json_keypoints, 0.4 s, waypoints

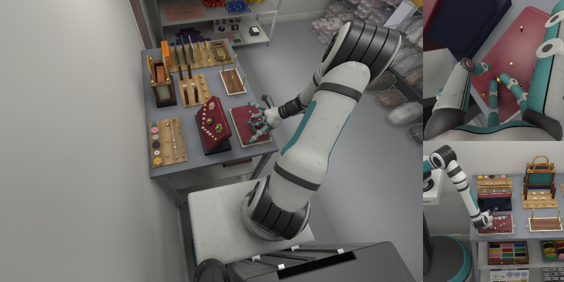R 477 -134 68, 19 68 -71, -19 -68 -71, 27, tips 0 -21 146, 113 -37 129, 13 17 147, -13 18 147, -109 -35 133. Base. Head -12 60. Camera 7 171 825, 49 -10 -87, -21 -98 0
{"arm": {"points": [453.9, -215.3, 152.9, 481.1, -117.7, 84.4, 472.1, -149.6, 51.4], "thumb": [0.0, -21.3, 146.2], "index": [113.1, -37.0, 128.9], "middle": [12.7, 16.6, 146.9], "ring": [-13.1, 17.5, 146.7], "little": [-109.1, -35.3, 132.7]}, "base": [0.0, 0.0, 0.000], "head": [-0.207, 1.048]}

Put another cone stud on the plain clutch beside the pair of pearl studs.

{"arm": {"points": [453.9, -215.3, 153.1, 480.7, -119.2, 83.0, 472.5, -148.1, 53.1], "thumb": [0.0, -20.5, 145.2], "index": [109.4, -35.5, 132.6], "middle": [10.6, 13.9, 145.4], "ring": [-11.9, 16.6, 146.4], "little": [-109.3, -35.2, 131.9]}, "base": [0.2, -0.1, 0.000]}
